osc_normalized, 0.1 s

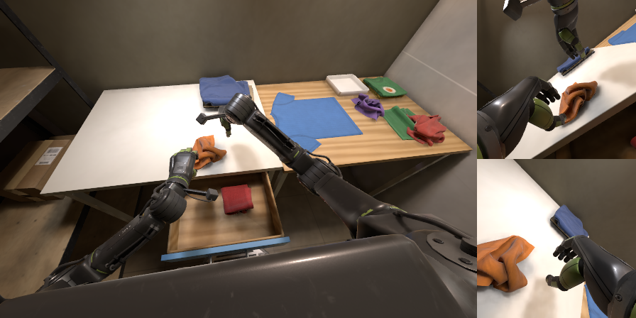R 561 -25 921, 11 2 -99, 98 17 11, 43, tips 15 18 125, 21 76 125, 4 76 125, -12 77 122, -27 79 109. L 431 104 885, 52 -4 -85, -85 10 -52, 34, tips 15 -22 124, 21 -70 125, 4 -73 125, -12 -72 122, -28 -74 109. Base. Head -8 55. Camera 94 -10 1374, 57 -8 -82, -14 -99 0

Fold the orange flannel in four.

[0.022, 0.041, -0.020, -0.012, 0.005, 0.005, 0.11, 0.000, 0.000, 0.000, 0.000, 0.000, 0.000, 0.000, 0.000, 0.000, 0.000, 0.000, 0.000, 0.000, 0.000, 0.000, 0.010, -0.005, -0.001, -0.004, -0.035, 0.094, 0.37, -0.001, -0.028, -0.005, 0.000, 0.008, 0.000, 0.000, 0.000, 0.000, 0.000, 0.000, 0.000, 0.000, 0.000, 0.000, 0.000, 0.000, 0.000, 0.000, 0.000]
